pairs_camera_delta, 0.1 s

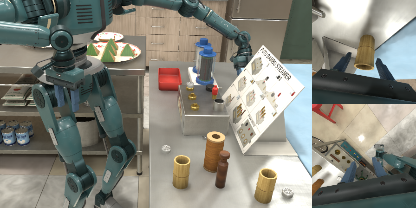R -268 2 996, -3 89 46, -87 -25 42, 47. L 436 -103 1521, 14 99 -10, 96 -11 26, 73. Base. Camera 676, 3 -88 -47

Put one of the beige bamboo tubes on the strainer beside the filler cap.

R: position x=+0 y=+0 z=+0 | L: position x=+0 y=+0 z=+0 rotation rx=+0.1 ry=-0.2 rz=-0.2
